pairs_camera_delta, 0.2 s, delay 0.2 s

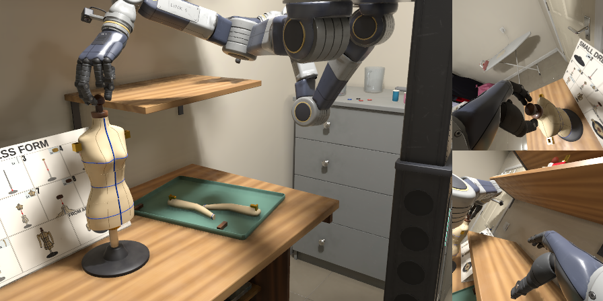R -7 -310 1312, -60 80 -3, -76 -57 -31, 96, tips 15 -12 123, 21 106 124, 4 106 125, -13 107 122, -28 104 102. L -274 -116 943, 3 95 30, 43 -28 86, 38, tips 15 -20 124, 24 -73 125, 7 -73 125, -10 -41 66, -22 -39 60. Base. Camera 560, -3 -95 -30

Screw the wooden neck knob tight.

R: position x=-1 y=+0 z=-1 | L: position x=-1 y=+1 z=-1 rotation rx=-1.1 ry=-40.4 rz=-12.6 thumb thumb_x=+0 thumb_y=+0 thumb_z=+0 index index_x=+0 index_y=+0 index_z=+0 ring ring_x=+0 ring_y=+0 ring_z=+0 little little_x=+0 little_y=+0 little_z=+0
